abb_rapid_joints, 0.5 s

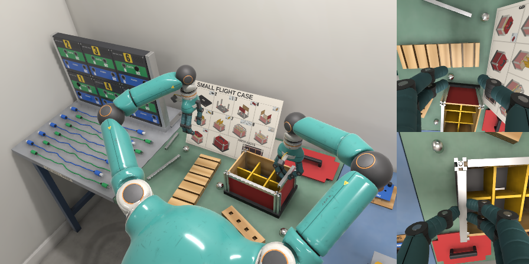R joints 141 58 -105 99 122 -75 -26, 491 -95 157, -6 5 -100, 6 100 5, 6, tips 0 -12 145, 12 11 146, -12 11 146. L joints 128 83 -78 96 -69 103 44, 499 290 248, 0 0 -100, 100 0 0, 44, tips 0 31 145, 12 -30 147, -12 -30 147. Torso joints 387. Base. Camera -337 -371 1124, 60 47 -65, 52 -84 -12
T_ROB_R: MoveAbsJ [141.3,58.0,-104.6,98.5,122.0,-75.5,-26.0], vmax, fine, tool0;
T_ROB_R: g_MoveTo 5.8;
T_ROB_R: Set_thumb [0.0,-11.9,144.7];
T_ROB_R: Set_index [11.5,11.3,146.0];
T_ROB_R: Set_middle [-11.5,10.7,146.4];
T_ROB_L: MoveAbsJ [128.2,82.7,-77.7,96.2,-69.0,103.1,44.2], vmax, fine, tool0;
T_ROB_L: g_MoveTo 44.4;
T_ROB_L: Set_thumb [0.0,31.4,145.3];
T_ROB_L: Set_index [11.5,-30.2,146.5];
T_ROB_L: Set_middle [-11.5,-30.0,146.7];
Set_torso [387.3];
Set_base [0.0,0.0,0.0];

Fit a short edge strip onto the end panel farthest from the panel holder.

T_ROB_R: MoveAbsJ [140.6,57.7,-104.6,99.2,121.2,-74.7,-26.4], vmax, fine, tool0;
T_ROB_R: g_MoveTo 0.0;
T_ROB_R: Set_thumb [0.0,12.6,131.1];
T_ROB_R: Set_index [11.5,-7.5,137.5];
T_ROB_R: Set_middle [-11.5,-9.3,136.4];
T_ROB_L: g_MoveTo 44.5;
T_ROB_L: Set_thumb [0.0,31.5,145.3];
T_ROB_L: Set_index [11.5,-30.3,146.4];
T_ROB_L: Set_middle [-11.5,-30.2,146.6];
